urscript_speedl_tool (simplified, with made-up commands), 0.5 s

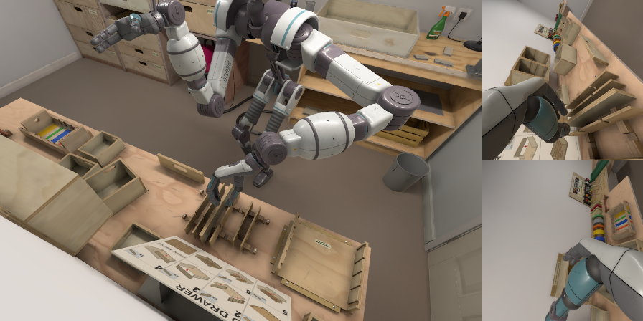R -377 311 742, -3 -8 -100, -95 32 1, 119, tips 21 -14 152, 30 130 154, 6 130 155. L -43 703 397, -18 82 -55, 98 9 -18, 18, tips 21 -39 153, 30 -77 155, 6 -77 154. Base. Camera 849, 2 77 64, 100 -3 0

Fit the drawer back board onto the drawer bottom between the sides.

right: speedl(in_tool([0.000, 0.000, 0.000, 0.00, 0.00, 0.00]), a=5)
right: rq_move(0)
right: set_thumb([0.000, 0.000, 0.000])
right: set_index([0.000, 0.000, 0.000])
right: set_middle([0.000, 0.000, 0.000])
left: speedl(in_tool([0.029, -0.041, 0.010, 0.15, 0.02, 0.53]), a=5)
left: rq_move(216)
left: set_thumb([0.000, 0.000, 0.000])
left: set_index([0.000, 0.000, 0.000])
left: set_middle([0.000, 0.000, 0.000])
set_base([0.000, 0.000, 0.000])
